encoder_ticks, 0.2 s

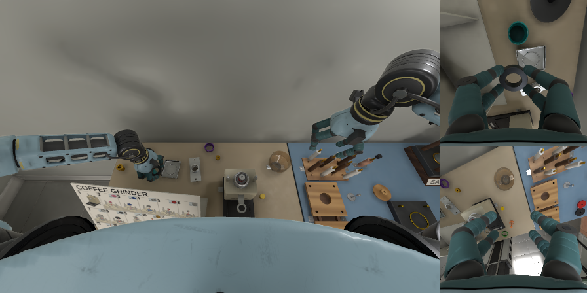R joints 66 87 -63 136 -88 93 -21, 333 -300 1126, 0 0 -100, -34 -94 0, 53, tips 19 -35 131, 19 35 131, -19 35 131, -19 -35 131. L joints 76 64 -119 116 -118 57 46, 347 270 885, 0 1 -100, 97 -26 0, 29, tips 19 23 131, 19 -23 131, -19 -24 131, -19 24 131. Torso joints 843. Base. Head 0 62. Camera 118 0 1524, 47 0 -88, 0 -100 0
2803,3042,1334,3600,1043,3111,1806,53,19,-35,131,19,35,131,-19,35,131,-19,-35,131,2916,2782,690,3365,710,2692,2574,29,19,23,131,19,-23,131,-19,-24,131,-19,24,131,843,0,0,2048,2047,2752

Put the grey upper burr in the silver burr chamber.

2803,3042,1334,3600,1044,3110,1805,53,19,-35,131,19,35,131,-19,35,131,-19,-34,131,2935,2685,722,3438,710,2777,2721,14,19,19,130,19,-17,129,-19,-15,128,-19,15,129,843,0,0,2048,2046,2752
